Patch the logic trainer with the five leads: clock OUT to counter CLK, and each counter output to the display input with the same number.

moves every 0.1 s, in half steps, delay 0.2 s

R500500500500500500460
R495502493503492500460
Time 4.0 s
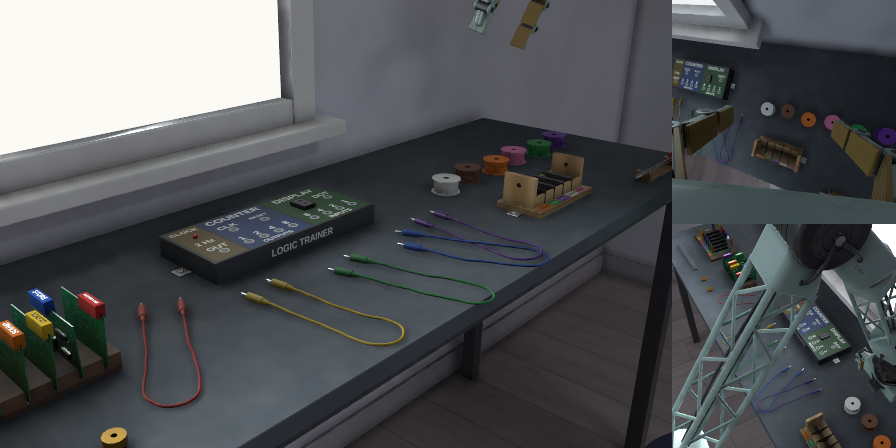C522 R580554601464593497559526576176e645369564

R487504484504482498460
R474508469507464498460
R462512454511446499460
R455516441514434498460
R451516433514428498460
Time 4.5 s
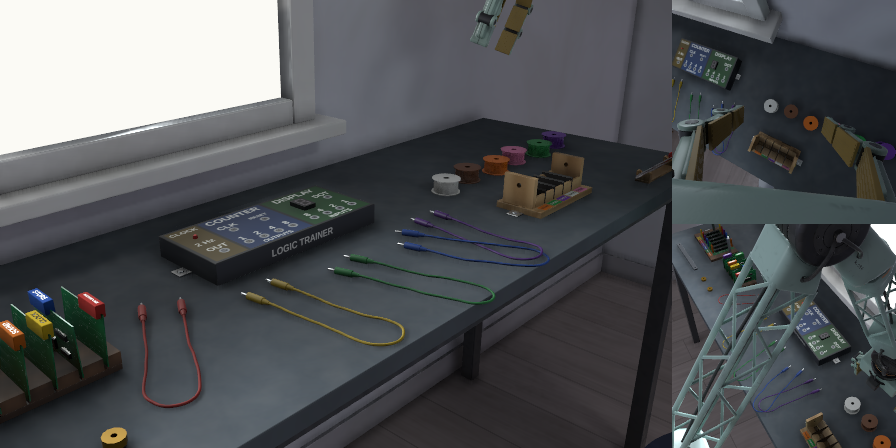C522 R574555595466594493537520591133e640371563

R449518429513426500460
R449520426512422502460
R447520422512422502460
R445518418509422502460
R445520412509422502469
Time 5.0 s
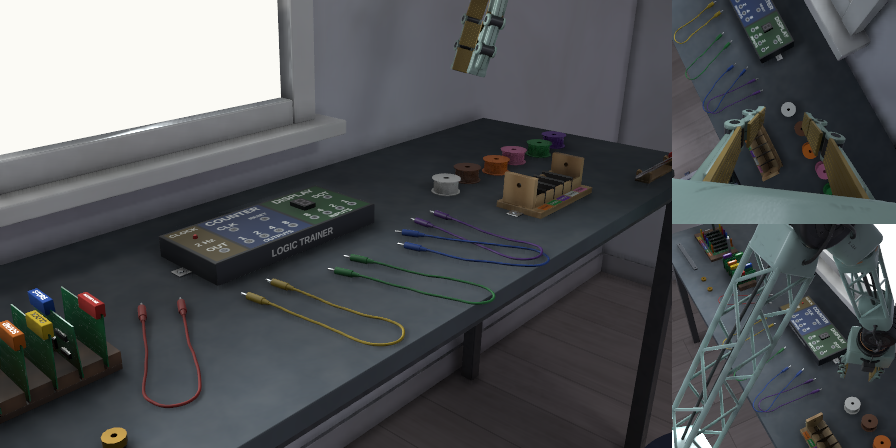C522 R562560578475596486474507596068e629374558

R442522413507420503500
R443522408507418503500
R442522410507418503500
R440522406506418505500
R437524403506420505500
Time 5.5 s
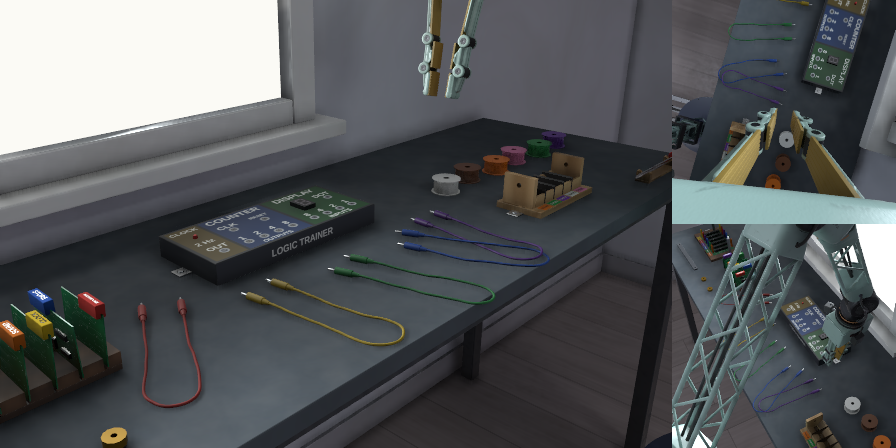C522 R546566554488597481414500551030e611380547

R437526403506420505500
R435524402505420504500
R435524405505420504500
R434526406506420505500
R432528405506420505500
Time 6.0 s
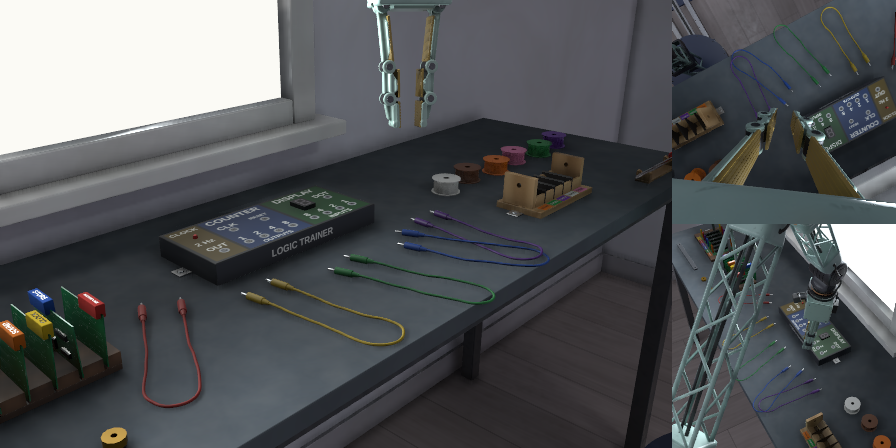C522 R527573526503599485405498468030e589392525

R434526406507422503500
R433524408509422502500
R432526409509424502500
R431526414509426502500
R432526415510426500500
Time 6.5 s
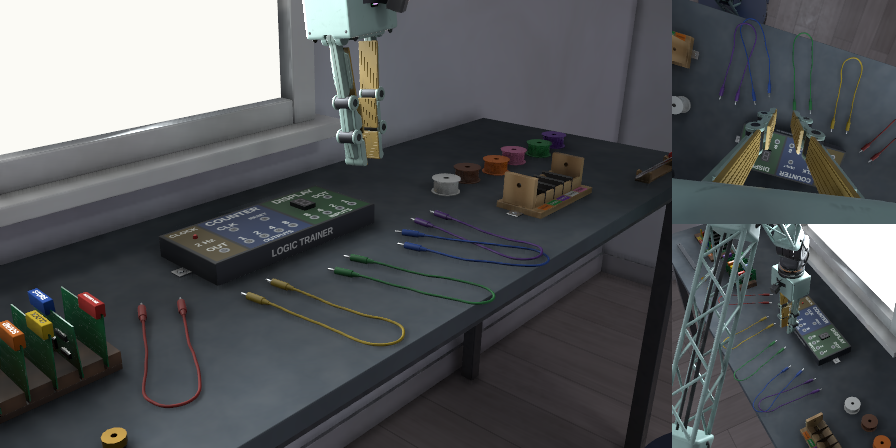C522 R510580503510599497448503415030e577402507

R434526416513426500500
R434526419514428498500
R436524423515430497500
R438524427517432498500
R440524431520436498500
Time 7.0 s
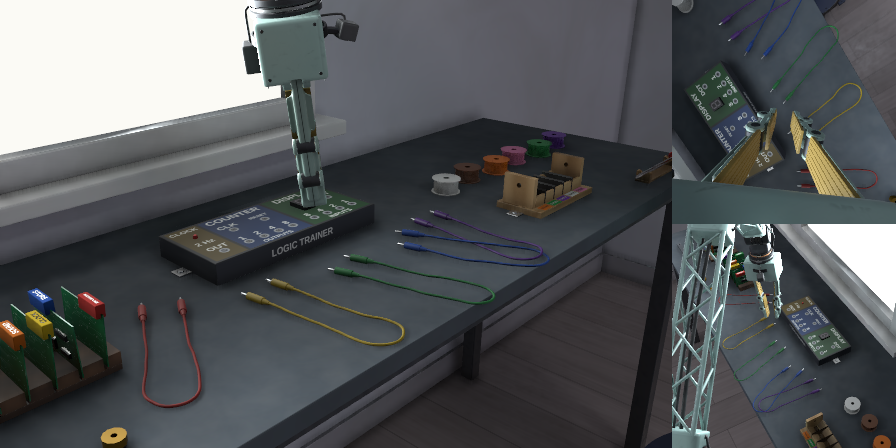C522 R491586481510598516516514402030e566418484

R442522435521438496500
R442524438523438493500
R448522443525440492500
R452520449527442491500
R455520454529444490500
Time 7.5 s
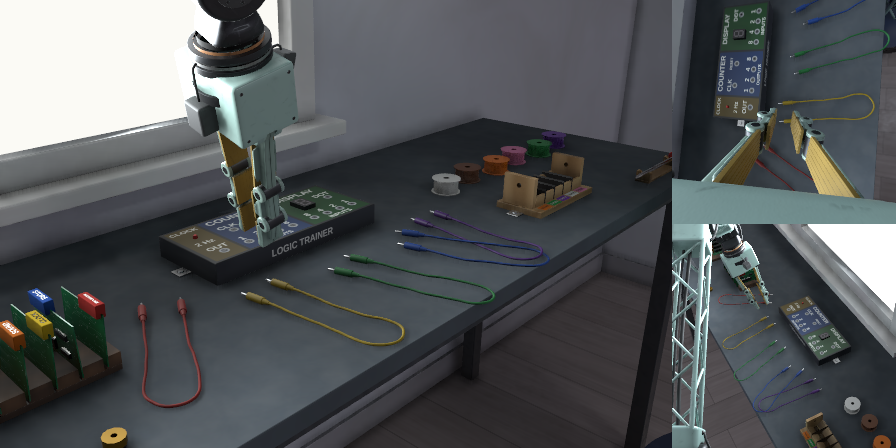C522 R473593461502592540574526438030e559442457

R458522456532446489500
R463520460534450489500
R466520465537452486500
R470520471538454484500
R473520476540458486500
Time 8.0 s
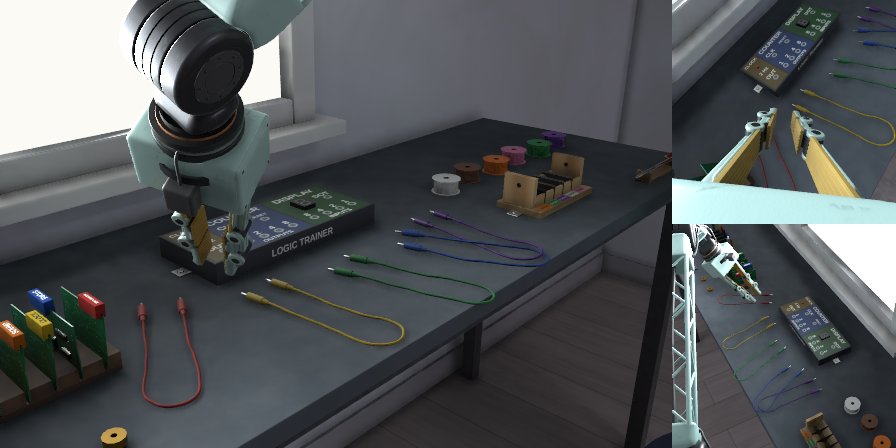C522 R463597450491580560596523483030e558459441

R481518479541462484500
R484518485538468484500
R486518492533476488500
R490514500522484495500
R493512502513492500500
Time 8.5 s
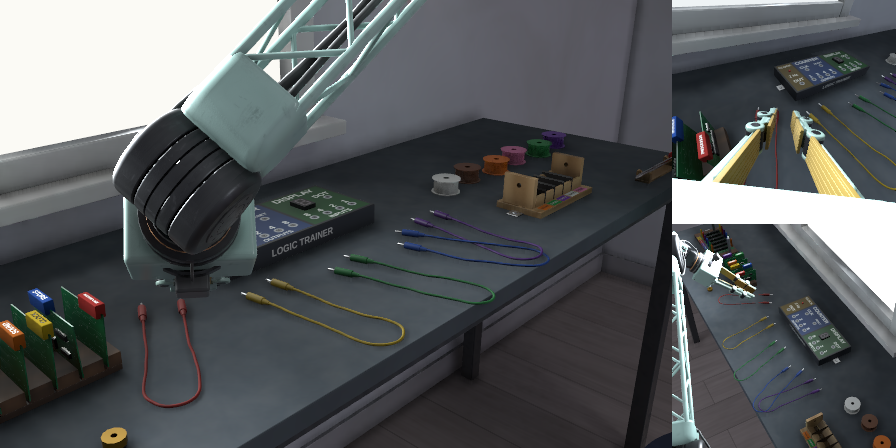C522 R457603444480557579597502523030e559487424

R496508505
R498506503502498501500
R499504504
R500502503
hold
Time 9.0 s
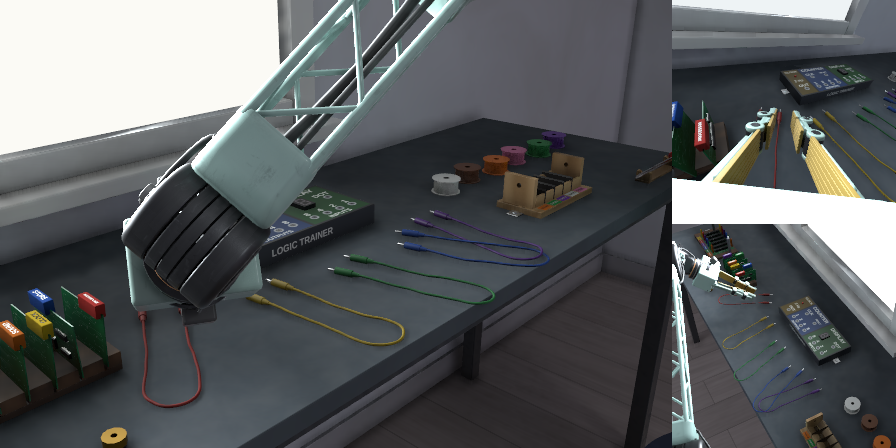C522 R456605444477553582596500527030e559492423

hold
hold
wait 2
R493508509
R487518520
R483528528500498500500
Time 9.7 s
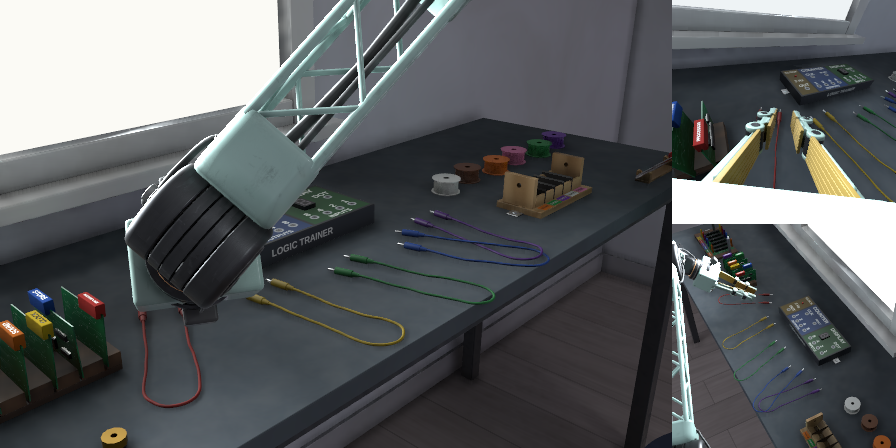C522 R456605444477553582596500528030e559491423

R483534530
R485538532
R485536532500496500500
R491526524
R496520515499498502500
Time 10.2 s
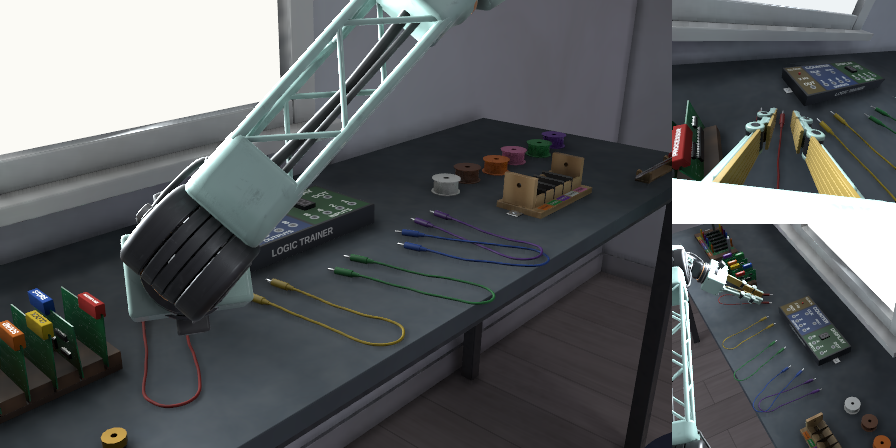C522 R452612451477553582596500528030e556498427

R498512506
hold
hold
hold
hold
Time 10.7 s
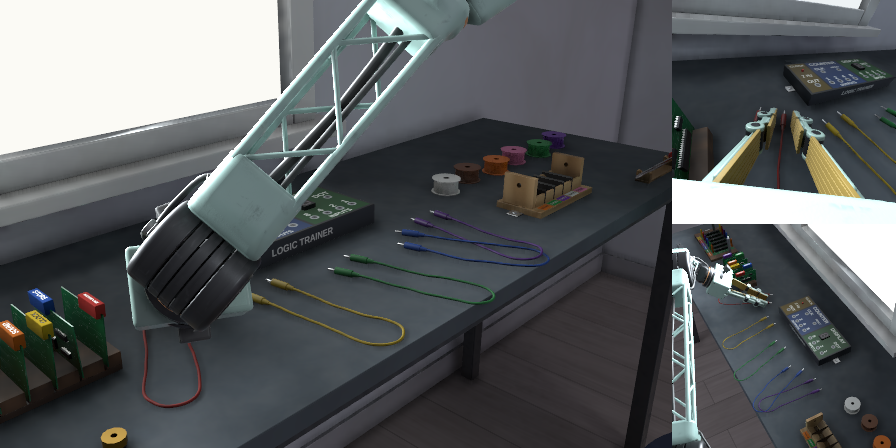C522 R451616455475553581596500529030e555500429

R499504502500500500490
R499504502500500500490
R499504502500500500490
hold
R502504501500500500480
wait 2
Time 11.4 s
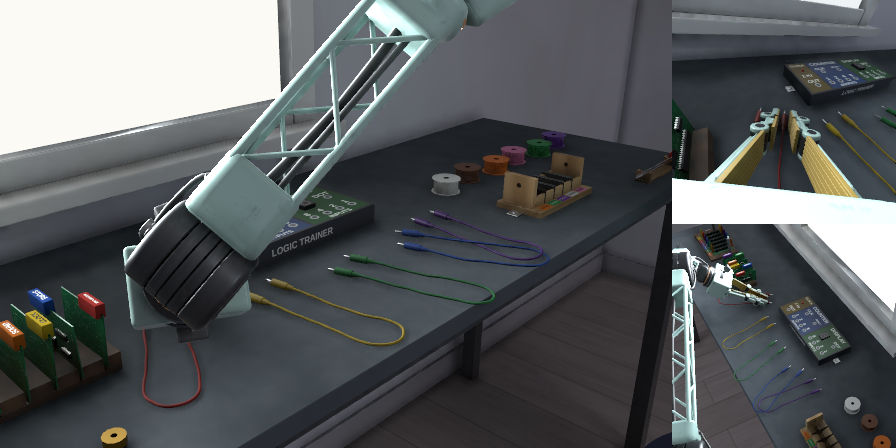C522 R450616455475553581596500529020e555500429

hold
hold
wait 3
R500494500
R500482500498500499500
R500464503490500497500
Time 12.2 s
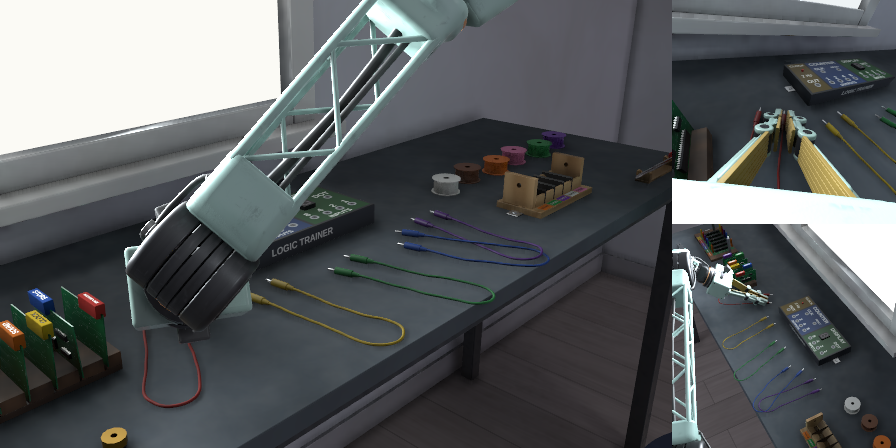C522 R450617455475553581596500529009e555500429

R499450507479500494500
R502444514469500488500
R501446518460500483500
R500448526452500480500
R501446534446502478500
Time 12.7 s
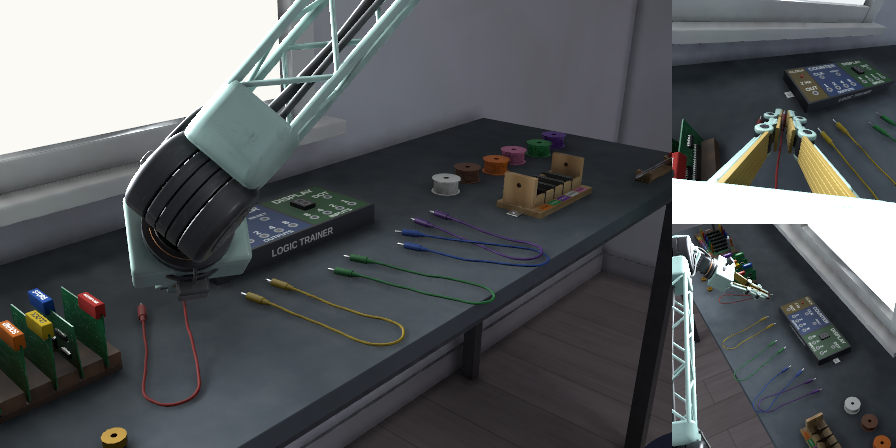C522 R451606457477565572595500531009e555474437

R502448540441502478500
R503454544439500477500
R504460549441500478500
R505470555441500478500
R507478559441500478500
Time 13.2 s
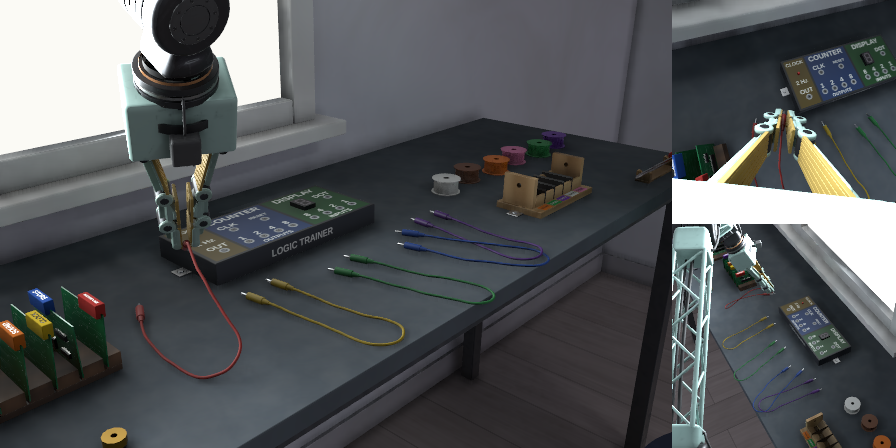C522 R452594466488592539595499532009e554449460

R507490562439500477500
R507498562438498479500
R505508561438498479500
R508518557439500480500
R507526552447500483500
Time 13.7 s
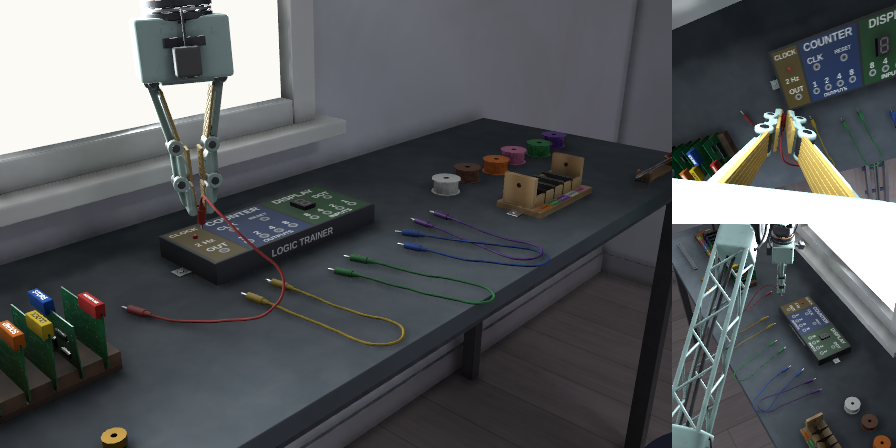C522 R454589481506599489594498534009e550445496

R510530542459500488500
R510532529475500493500
R509532517490500497500
R505524509
R503518502
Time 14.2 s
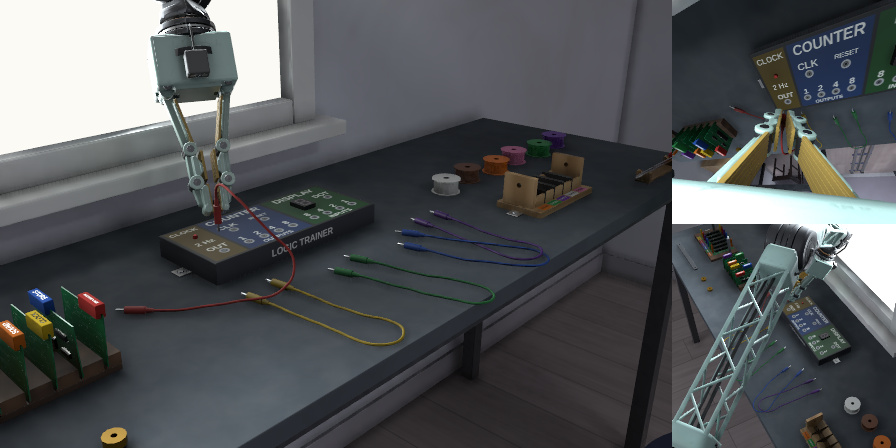C522 R457597494518585451594500535009e543467523

R502512501
R500508500
hold
hold
hold
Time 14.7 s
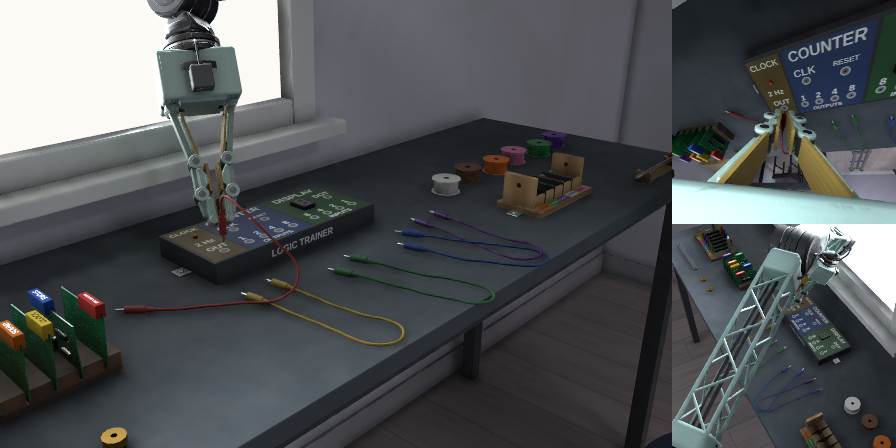C522 R458600494518585451594500535009e543468523

hold
R501502498
R500506497
R500508497
R501508498
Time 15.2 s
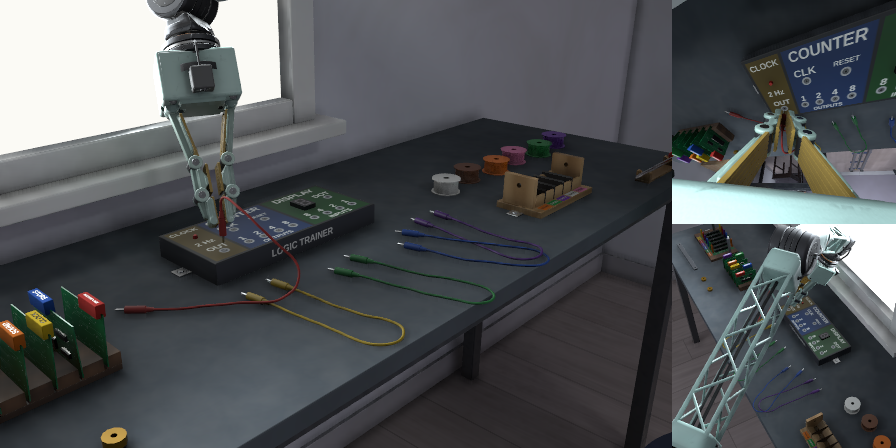C522 R458600494518585451594500535009e543468523

R500508500
R500510500
R500510500
R500508500
hold
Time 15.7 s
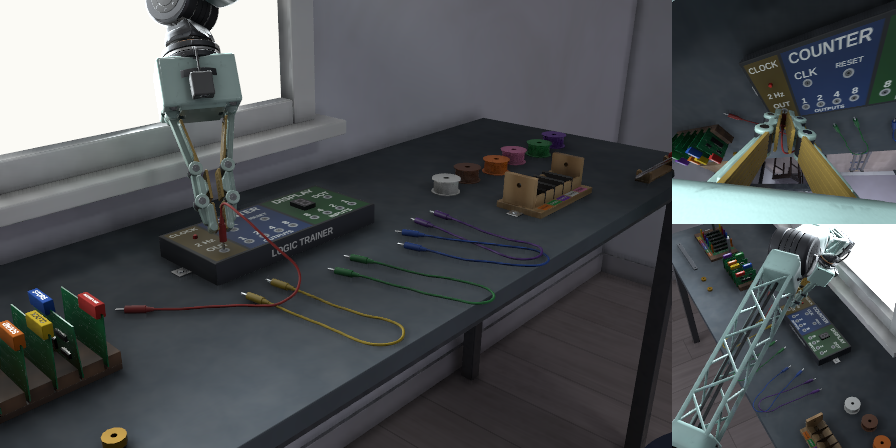C522 R458603494519585451594500535009e543470523

R500504500500500500500
hold
hold
R500510500
R500516500
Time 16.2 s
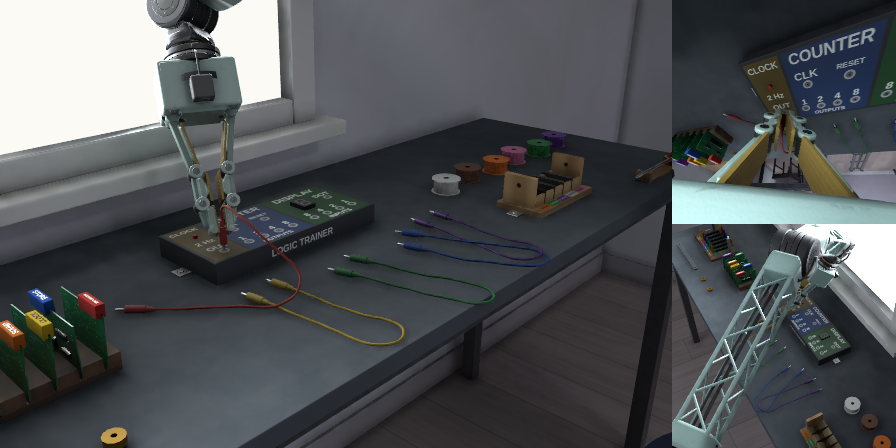C522 R458603494519585450594500535009e542471523

R500522500
R500522500
R500524500
R500526500
R501528498
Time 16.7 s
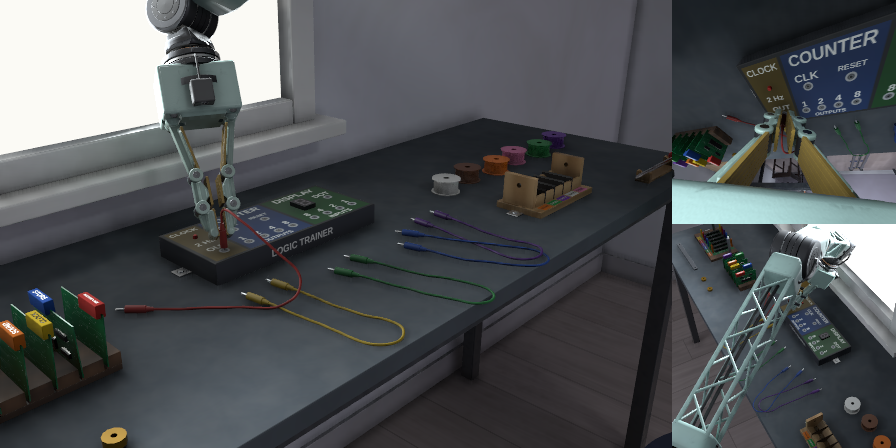C522 R458605494519584450594500535009e542473523

hold
hold
R500518500
hold
R500512500
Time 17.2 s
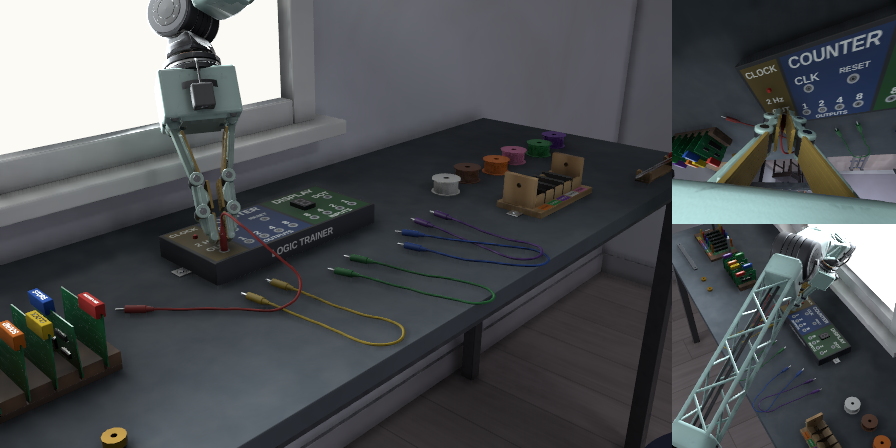C522 R458606494519584449594500535009e542474524

R500504500
R500500500
R500498500
hold
hold
hold
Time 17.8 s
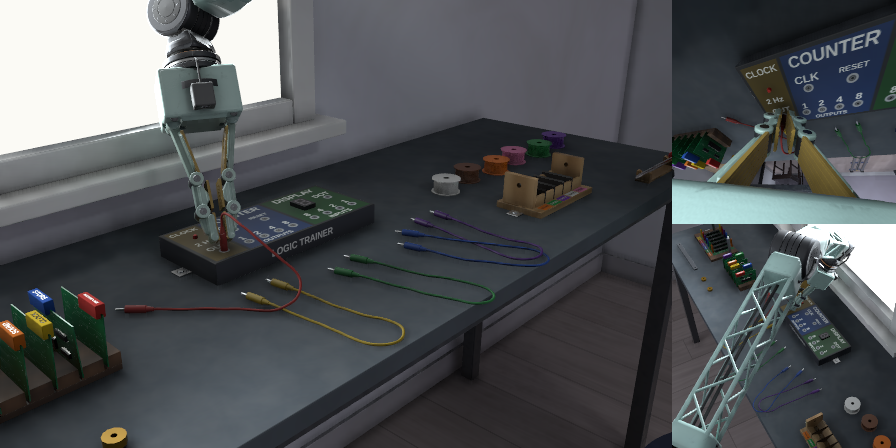C522 R458606494518585451594500535009e542472523

R499498502500500500511
hold
hold
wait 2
R501500498
hold
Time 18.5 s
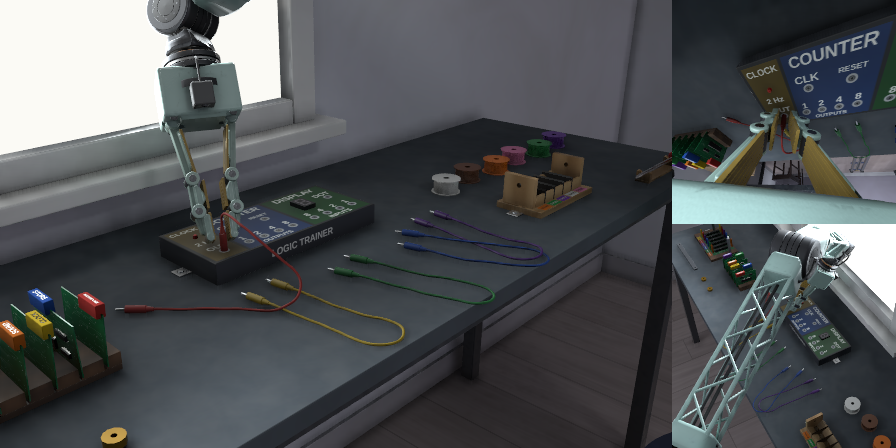C522 R457606494518585451594500535020e542472523

hold
hold
R500494500500500500509
R501484498
R501472498
R500464497506498502500
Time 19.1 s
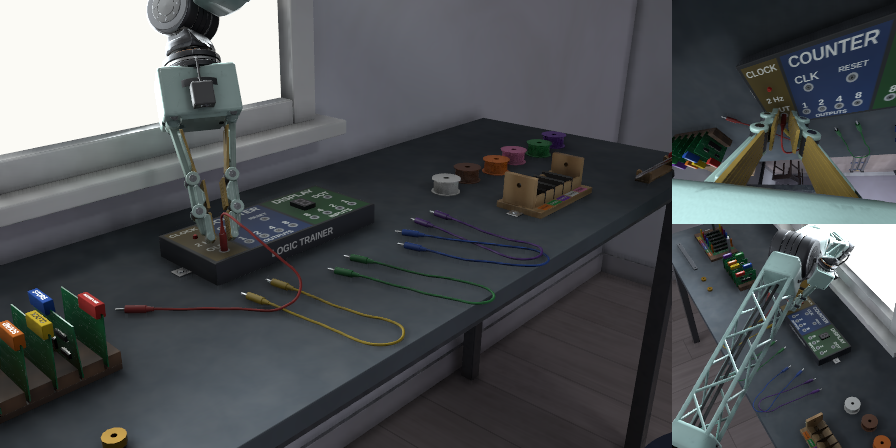C522 R458606494518585451594500535021e542472523

R498456493523496506500
R501454486542494511500
R501458480557490515500
R499464479563486520500
R497470475564482523500
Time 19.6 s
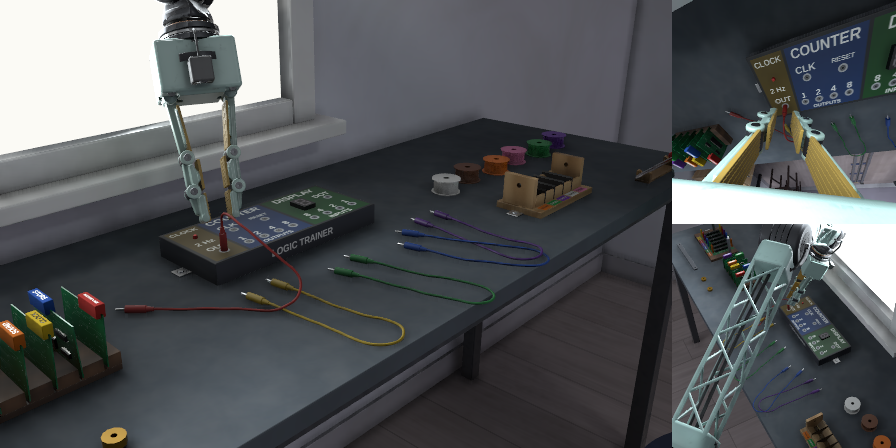C522 R458596492515592464593498536029e546457515

R498472473557480525500
R497478472553478527500
R498484470546476526500
R496488466541474525500
R495496468537474524500
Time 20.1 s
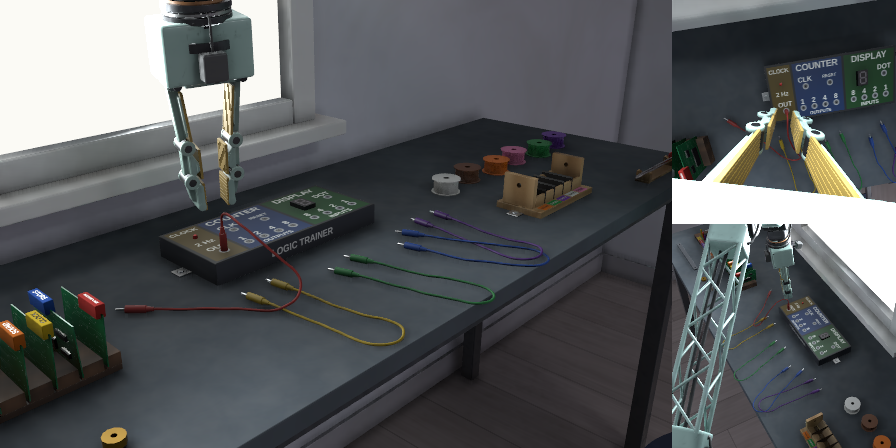C522 R458588486497599514587496549029e555436486

R495500465531472522500
R496502466527470521500
R496506466522470520500
R495512465521470519500
R493514467519470518500
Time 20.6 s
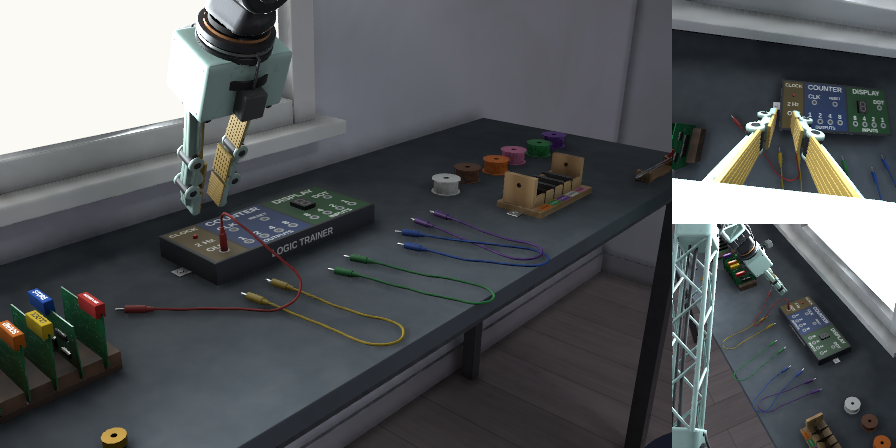C522 R456587478470588538573495568029e562430467

R492518465516470515500
R492520468513470516500
R491524470512470514500
R491524470510470513500
R488522473507470513500
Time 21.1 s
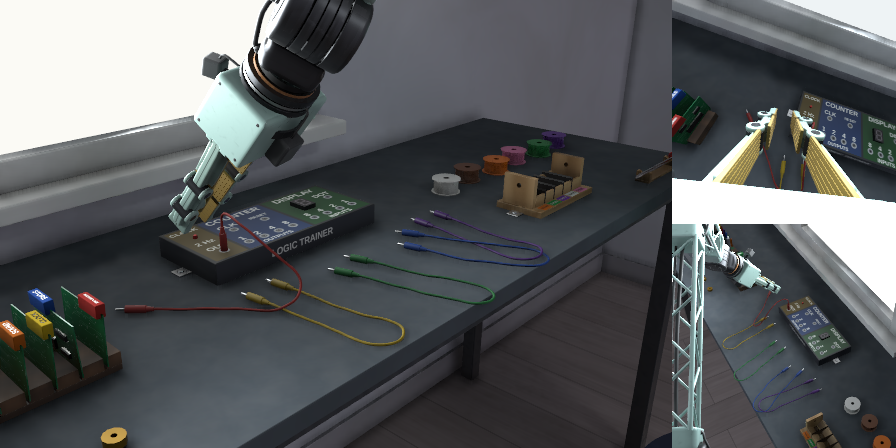C522 R454592468445574539550492586029e564432457

R489524476504472514500
R489526478503472515500
R488526483500470516500
R486524486498470516500
R487526487495472516500
